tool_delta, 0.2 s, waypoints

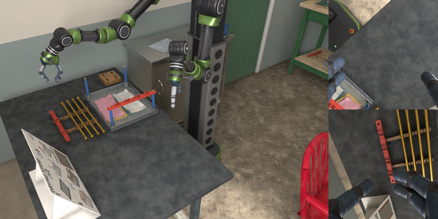R -594 802 1324, -13 99 -8, 90 15 42, 29, tips 0 -23 145, 12 22 147, -12 22 146. L 51 811 1162, 0 100 0, -18 0 -98, 113, tips 0 66 146, 12 -64 146, -12 -64 147. Base. Camera 1918, 0 61 80, 100 0 0

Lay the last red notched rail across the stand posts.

R479471497503499482499t500500500i500500500m500499500 L500500500500500500500t500499500i500500501m500500500 B500500500
